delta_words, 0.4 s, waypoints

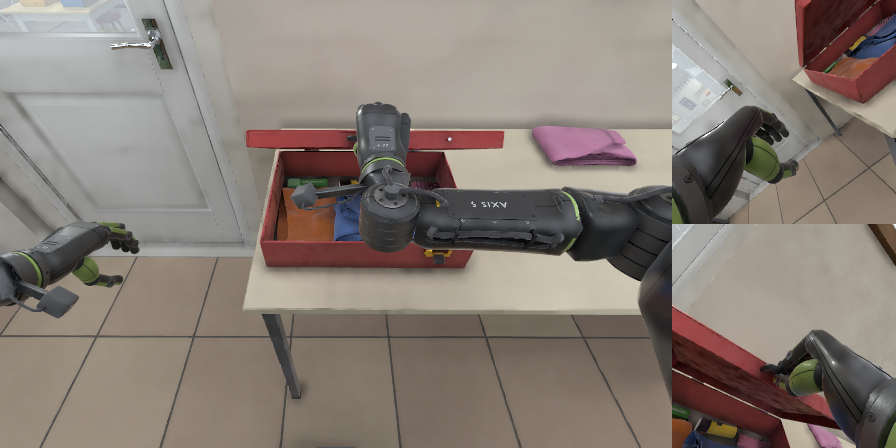R 51 308 479, 1 59 81, 2 -81 59, 0, tips 15 36 125, 21 47 124, 4 48 123, -12 47 122, -28 51 108. L -365 460 323, 6 95 30, -17 31 -94, 40, tips 15 -19 124, 21 -74 125, 4 -75 125, -13 -75 122, -27 -77 109. Base. Head 0 48. Camera 615, 0 74 67, 100 0 0

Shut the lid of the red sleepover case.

R left 1 down 47 near 33 tipaway 2t503517494i499494497m500500500r500500500l501499500 L right 0 open 1t500500500i500500500m500499500r500501500l500500500 B500500500
